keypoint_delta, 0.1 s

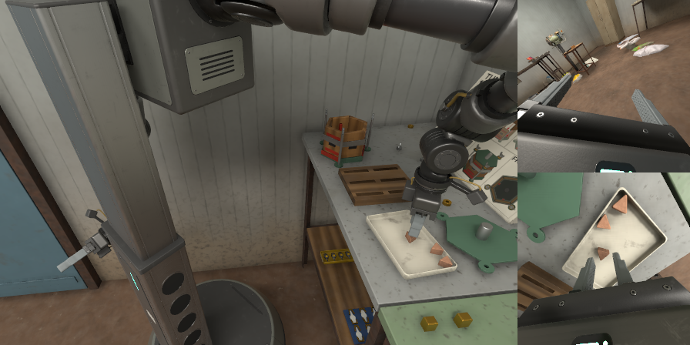R 348 518 499, 0 100 0, -47 0 -88, 33. L -589 675 542, -68 14 -72, -49 63 60, 110. Base. Camera 1422, -3 57 82, 100 5 0

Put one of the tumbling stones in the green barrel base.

R501501499499499499499499499 L500500500 B500500500
